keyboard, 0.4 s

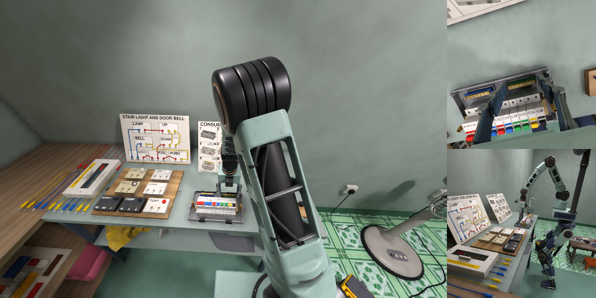R 26 651 423, 0 100 2, 100 0 -5, 77. Base. Camera 696, 0 65 76, 100 0 0

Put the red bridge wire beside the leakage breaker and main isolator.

> d39 r39 s7 x9
